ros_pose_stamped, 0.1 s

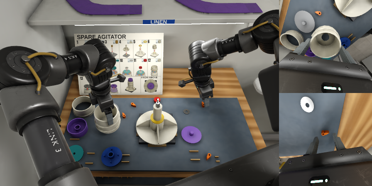R 563 -269 54, -5 -26 -97, 99 -17 0, 48. L 575 179 148, 1 0 -100, -100 -7 -1, 93. Base. Camera 27 221 814, 65 -22 -73, -34 -94 -2
right_pose: {position: {x: 0.5628, y: -0.2686, z: 0.0539}, orientation: {x: 0.758, y: 0.639, z: -0.101, w: 0.084}}
right_gripper: {position: 0.0479}
left_pose: {position: {x: 0.5755, y: 0.1787, z: 0.1480}, orientation: {x: -0.732, y: 0.681, z: -0.002, w: 0.003}}
left_gripper: {position: 0.0932}
base: {forward: 0.0000, left: 0.0000, turn_left: 0.000}

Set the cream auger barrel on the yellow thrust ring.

right_pose: {position: {x: 0.5628, y: -0.2686, z: 0.0538}, orientation: {x: 0.758, y: 0.639, z: -0.101, w: 0.084}}
left_pose: {position: {x: 0.5741, y: 0.1739, z: 0.1845}, orientation: {x: -0.823, y: 0.568, z: -0.002, w: 0.002}}
left_gripper: {position: 0.0817}
base: {forward: 0.0001, left: 0.0000, turn_left: 0.000}
